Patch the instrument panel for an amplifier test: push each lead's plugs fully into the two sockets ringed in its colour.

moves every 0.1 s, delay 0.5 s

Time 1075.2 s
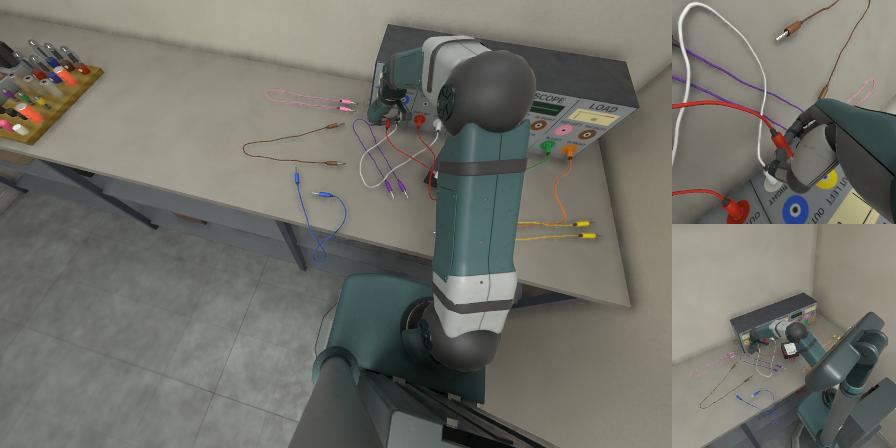C566 R544657409557575533418555517002t519535606i518559608m507545563e546555311

Rt501516491i504484490
hold
hold
R501500501497502500500
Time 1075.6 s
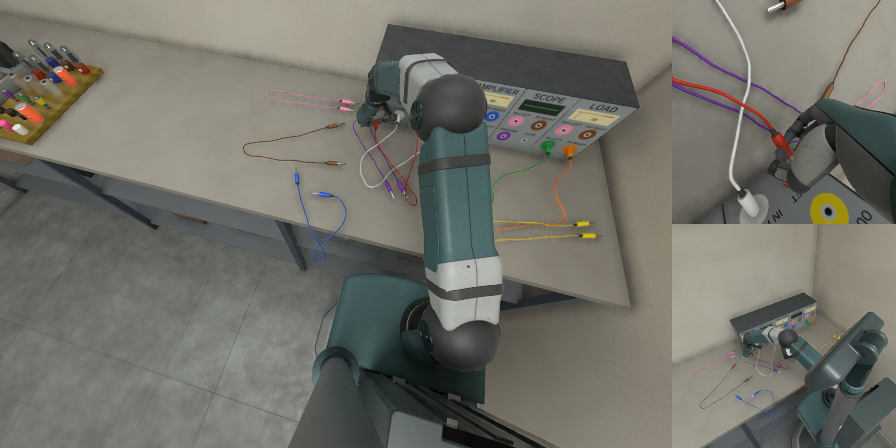C566 R539668419556575535418555514002t519535606i518559608m507545563e543570322

R501499501493504501500
R502499502491505501500
R502499502491505500500
R502500502491505500500
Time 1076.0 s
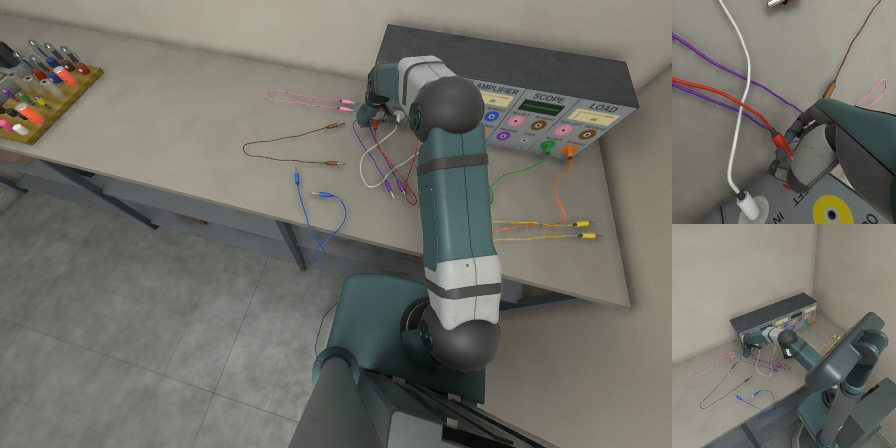C566 R538668419556575536418555514002t519535606i518559608m507545563e543570322

R501500502491505500500
R502500505494504500500
R503500507
R503500507
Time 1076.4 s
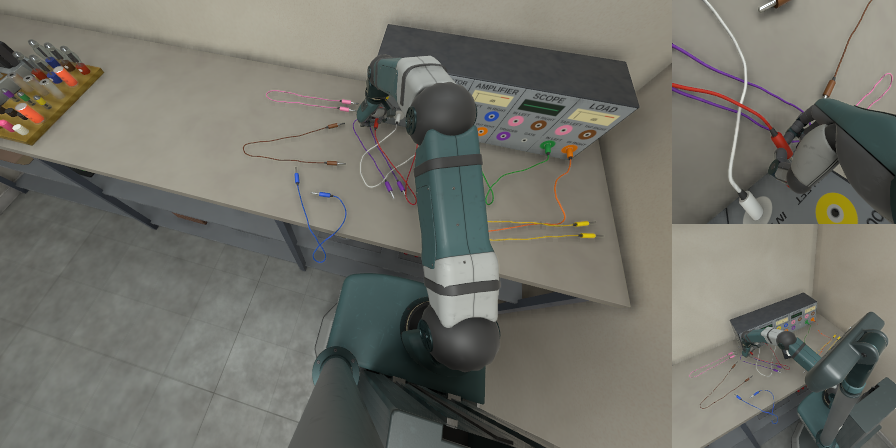C566 R539668419557578525418556513002t519535606i518559608m507545563e543574324

R502500506
hold
hold
hold
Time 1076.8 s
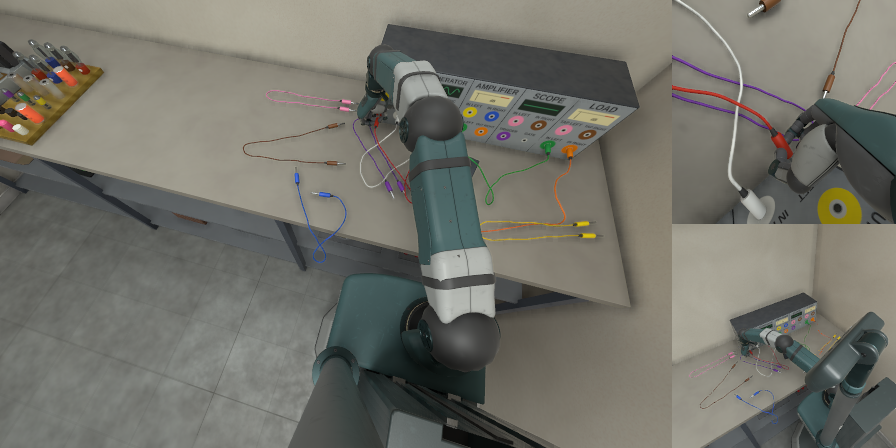C566 R540668420558580513419557512002t519535606i518559608m507545563e543583328

R501499502504498500500t501517490i504482488
R501499505508496500500t502519489i505481487
R502499505508496500500
R501499506506497500500i504481486
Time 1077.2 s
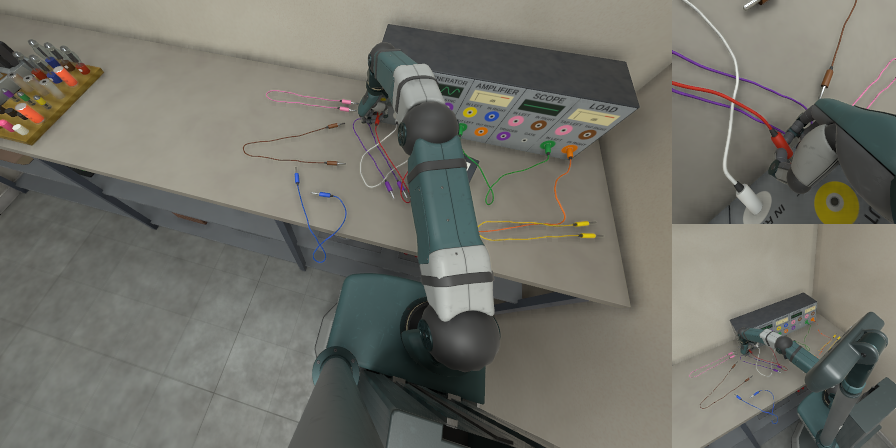C566 R540668422559580513419557512002t518535606i518559608m507545563e543587330

R501499507t502519488
R502499507
hold
hold
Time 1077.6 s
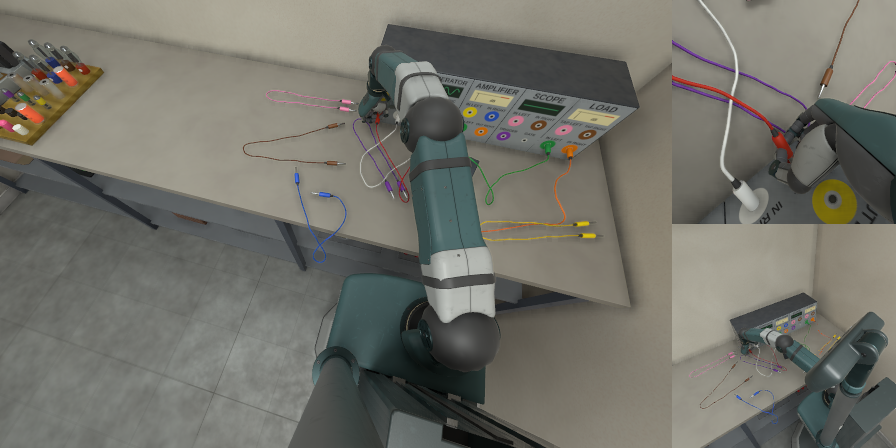C566 R541668424558579521419556513002t518535606i518559608m507545563e543584329

R500499501
hold
Rt501515492i502485490
R500499500t500505497i500494497
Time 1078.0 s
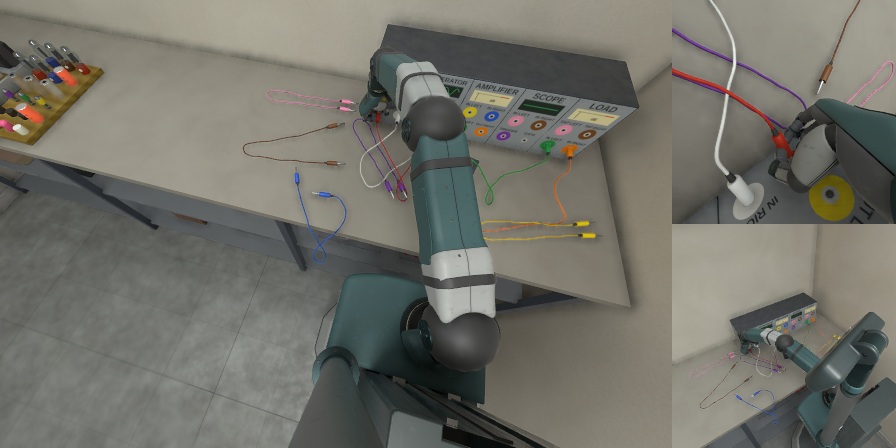C566 R541668426558578525418556514002t519535606i519559607m507545563e544584329

R499499499500499500500t500499500i500501500
Rt500497501i500503500
R500500498
R499501495t500498500i500501500
R497500491t500499499
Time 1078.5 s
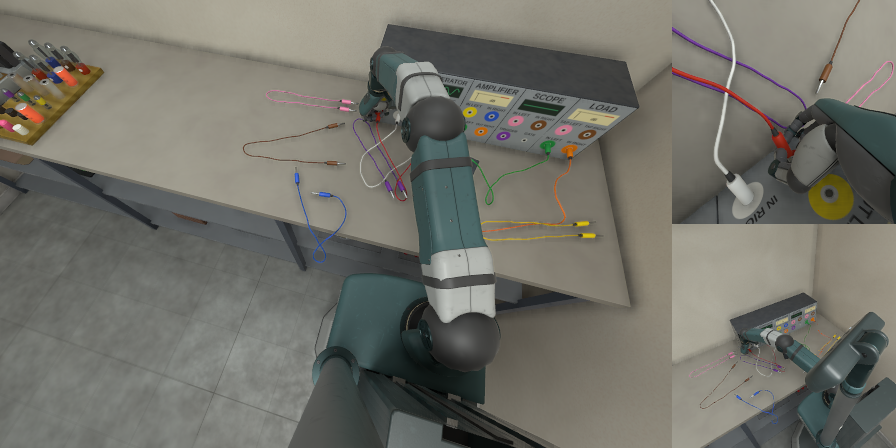C566 R541668426558578525418556514002t519535606i520559607m507545563e544584329

R496500489500499500500t500500499
R496500489i499501500m500499505
R496501489499499500500t499500500m500498507
R496500490499499500500m500499507
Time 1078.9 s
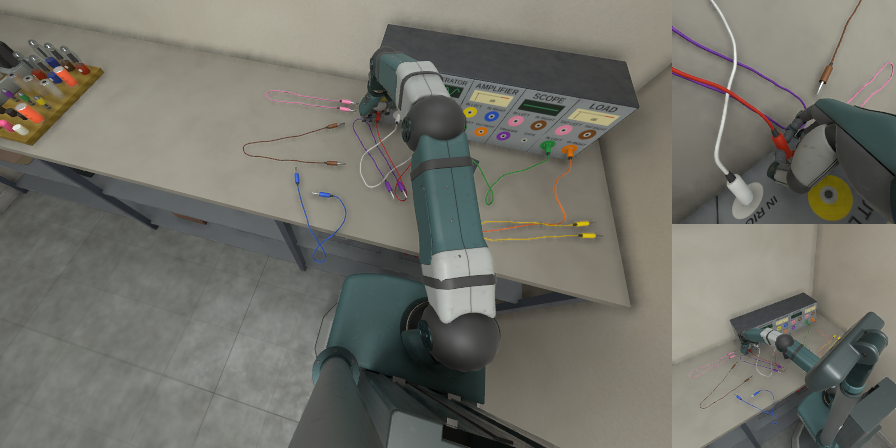C566 R541668426558578525418556513006t519532607i519562608m507545563e543583328

R498500493
Rm500500503
Rm500500503
hold
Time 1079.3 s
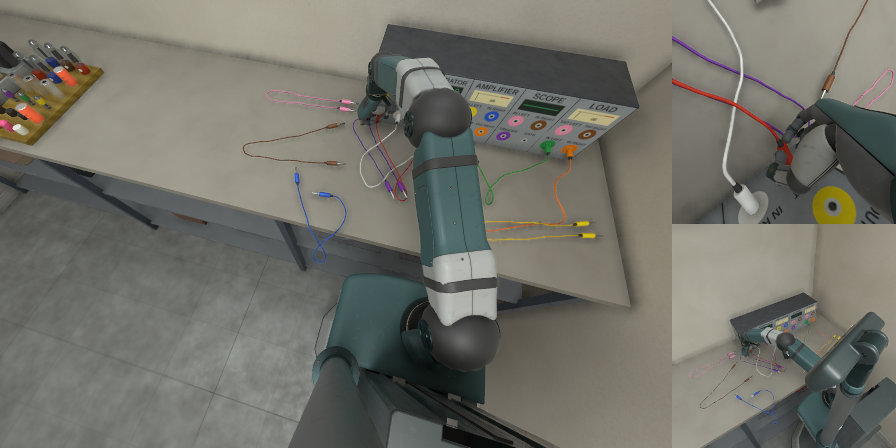C566 R539668421557578526418556512006t518532606i518562608m507544567e543577326

Rt500505500i500495500m500500502
hold
R500500500i500495500
Ri501495500
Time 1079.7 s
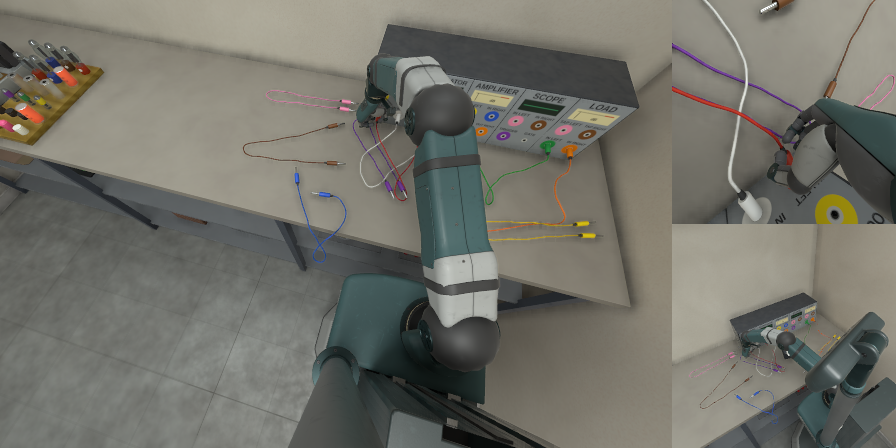C566 R539668419557578526418556511006t518532606i518563608m507543572e542575325

Ri501495500
Rt500496500i501495500
Rt500498500i500499500
Rt500504497i500496497m500501499
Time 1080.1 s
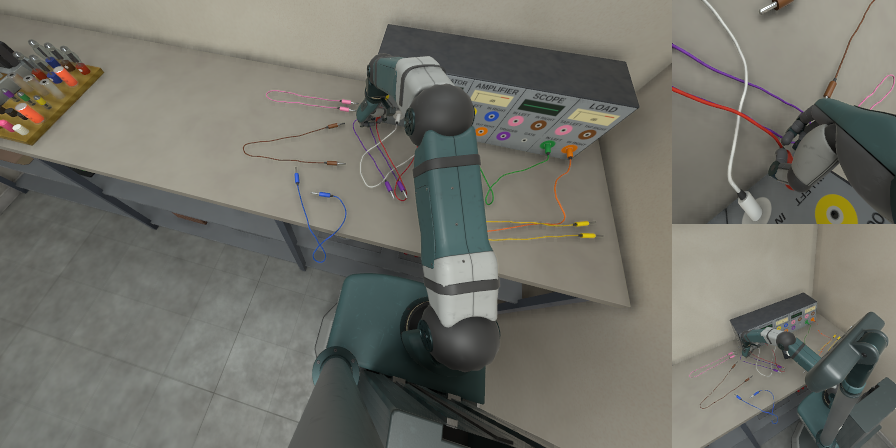C566 R539668419557578526418556511000t518535606i518559608m507543574e542575325

Rt501510495i501492494m500500497
Rt501512494i502490493
Rt501513494i502489493m500500497
R500500503m500500497
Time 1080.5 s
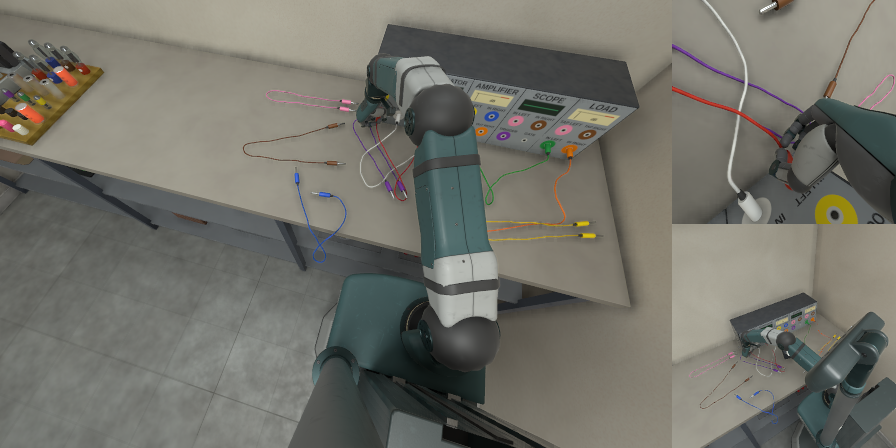C566 R539668419557578526418556511000t518534606i519554608m507543574e542575325

R501500507i502489493m500500497
R502500509i501488493m500500497
R503500510m500500497
R504500511
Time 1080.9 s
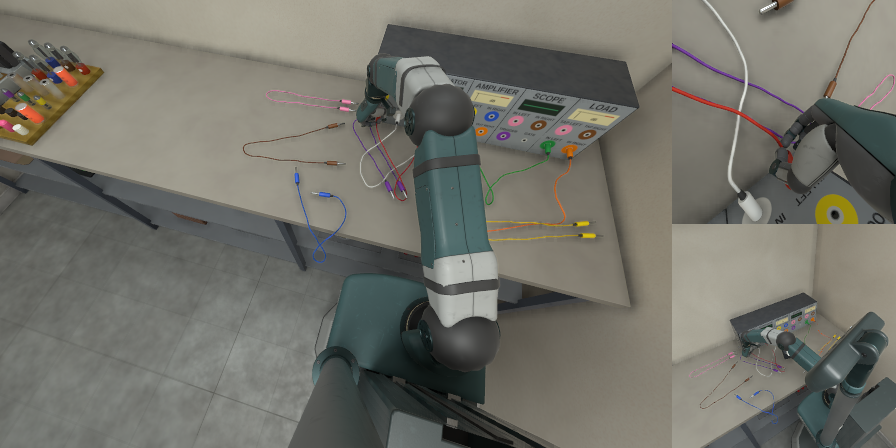C566 R539668419557578526418556512000t518536606i519553607m507543571e542575325

R504499511t500512494m500500497
R503500511
R503499511
R503500510501501500500m500501498
